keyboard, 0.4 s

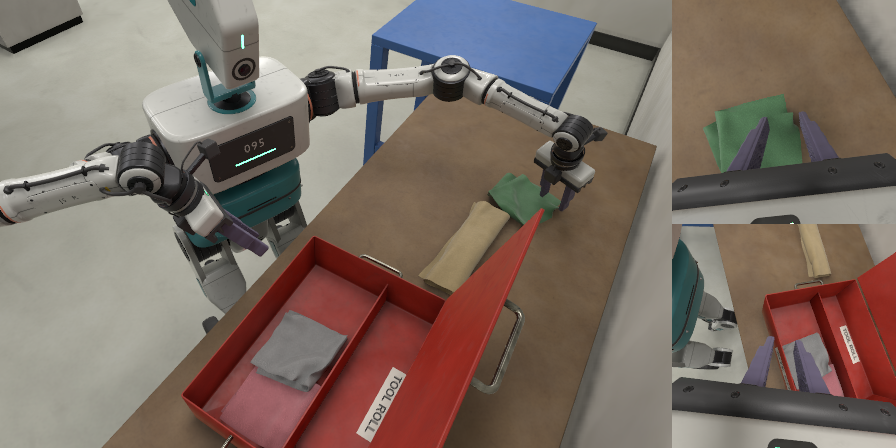R -148 676 529, 51 85 14, 53 -18 -83, 33. L 573 862 822, 25 95 17, 56 0 -83, 50. Base. Camera 904, 0 76 65, 100 -1 0

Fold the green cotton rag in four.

L> d2 f1 s1
